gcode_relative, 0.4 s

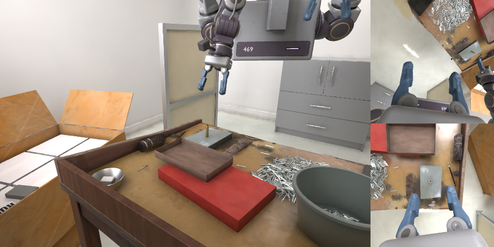R 346 -217 168, 30 -21 -93, -34 -94 11, 52. L 364 58 354, 0 0 -100, 0 -100 0, 72. Base. Camera 1018 -201 306, -93 -13 -35, -14 99 -2

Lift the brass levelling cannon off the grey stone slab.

T1 G91 G1 X3.0 Y7.2 Z-38.4 A-4.4 B-11.4 C-9.4 S39.9
